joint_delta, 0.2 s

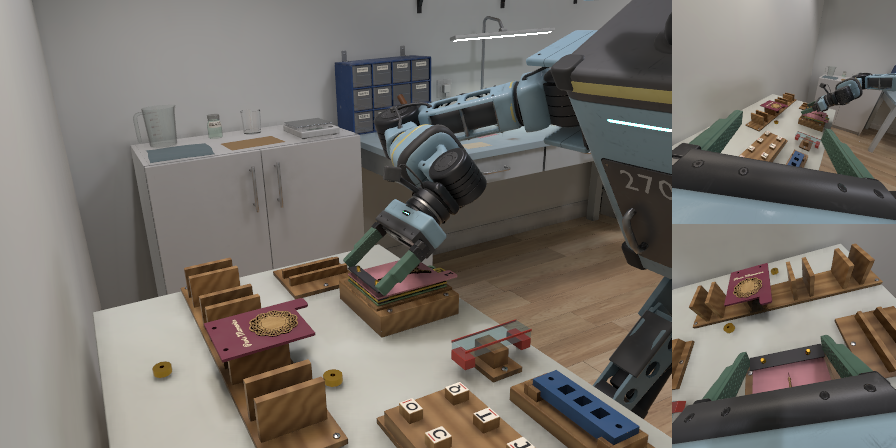R joints 101 51 -88 133 -161 82 85, 534 -193 76, 80 1 -60, 1 -100 0, 99. L joints 8 72 39 127 -41 45 -60, 432 292 286, 47 -87 -13, -88 -45 -17, 110. Torso joints 343. Base. Camera 890 516 451, -37 -86 -35, -91 42 -6

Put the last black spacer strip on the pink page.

R496499497494499494500490 L501502497499501499499500 B500500500
